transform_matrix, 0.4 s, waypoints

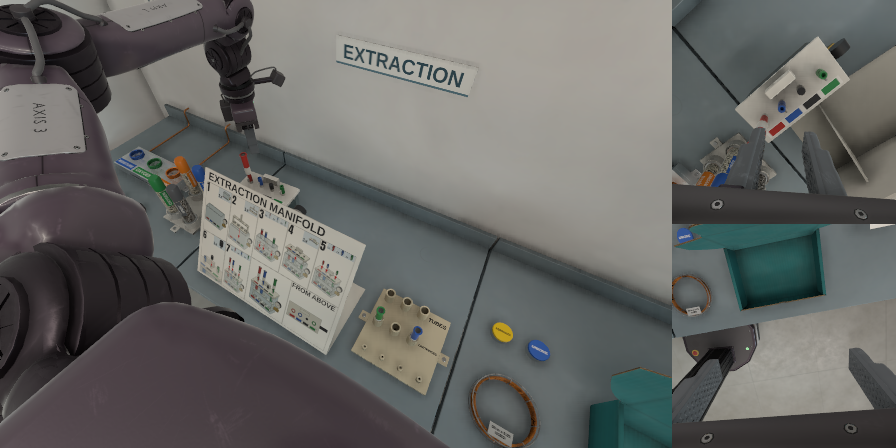R 351 -484 479, 0 0 -100, 0 -100 0, 110. L 480 562 277, 0 0 -100, -59 -81 0, 32. Base. Head 36 52. Camera 115 46 726, 50 36 -79, 59 -81 0
right matrix: 1.000 0.000 -0.002 0.351 0.000 -1.000 0.000 -0.484 -0.002 0.000 -1.000 0.479; gripper: 0.110
left matrix: 0.808 -0.589 0.000 0.480 -0.589 -0.808 -0.002 0.562 0.002 0.002 -1.000 0.277; gripper: 0.032
base: 0.000 0.000 0.000
head: 0.628 0.907

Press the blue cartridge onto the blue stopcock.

right matrix: 1.000 0.000 -0.003 0.352 0.000 -1.000 0.002 -0.485 -0.003 -0.002 -1.000 0.478
left matrix: 0.767 -0.642 0.001 0.502 -0.642 -0.767 0.003 0.422 -0.001 -0.003 -1.000 0.281
head: 0.626 0.906
